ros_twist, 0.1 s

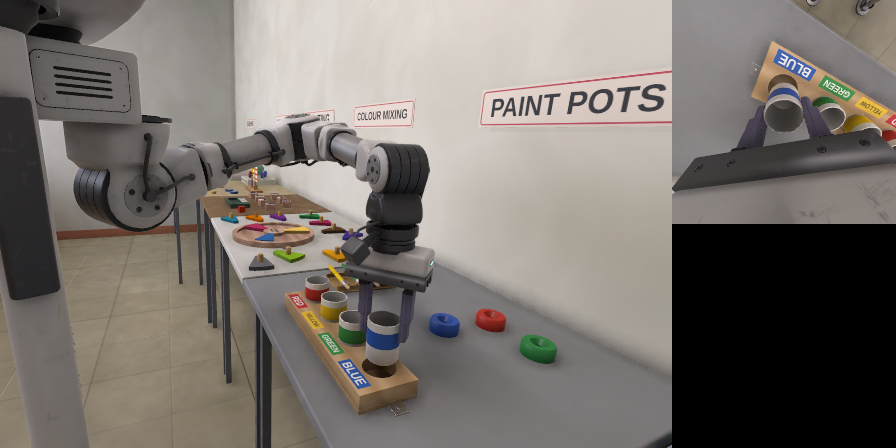R 480 -303 870, 0 0 -100, -36 93 0, 47. Base. Camera 97 -594 1130, 67 70 -23, 73 -68 5

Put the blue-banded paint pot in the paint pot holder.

twist: {linear: {x: -0.019, y: -0.012, z: -0.047}, angular: {x: 0.00, y: 0.00, z: 0.00}}
gripper: {position: 0.045}
cmd_vel: {linear: {x: 0.000, y: 0.000}, angular: {z: 0.00}}
